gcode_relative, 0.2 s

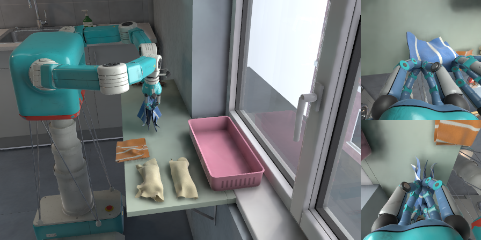R 438 -178 143, -3 14 -99, -73 68 12, 0, tips 0 -7 124, 11 0 124, 0 6 125, -4 0 122. L 435 -90 147, -2 -15 -99, 73 -68 9, 3, tips 0 6 124, 7 0 122, 0 -10 123, -9 0 124. Base. Camera 376 -1494 768, 12 88 -47, 99 -14 -1

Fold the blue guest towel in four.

T1 G91 G1 X-17.5 Y-1.3 Z0.7 A-0.1 B0.8 C0.1 S0.0
T2 G91 G1 X-17.1 Y-0.9 Z-0.3 A0.0 B0.8 C0.1 S0.0
